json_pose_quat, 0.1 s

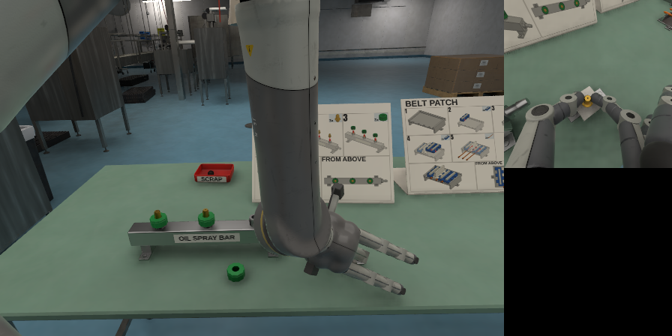R 633 -97 42, 73 -13 -67, -16 -99 2, 10, tips 0 -19 176, 30 125 157, 0 15 179, -30 120 161. Base. Camera 136 -179 458, 78 47 -42, 50 -86 -4
{"arm": {"position": [0.633, -0.097, 0.042], "rotation": [0.041, 0.911, -0.071, 0.404], "gripper": 0.010, "thumb": [0.000, -0.019, 0.176], "index": [0.030, 0.125, 0.157], "middle": [0.000, 0.015, 0.179], "ring": [-0.030, 0.120, 0.161]}, "base": [0.000, 0.000, 0.000]}

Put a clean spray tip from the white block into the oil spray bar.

{"arm": {"position": [0.633, -0.097, 0.041], "gripper": 0.000, "thumb": [0.000, -0.015, 0.174], "index": [0.030, 0.121, 0.160], "middle": [0.000, 0.008, 0.176], "ring": [-0.030, 0.122, 0.159]}}
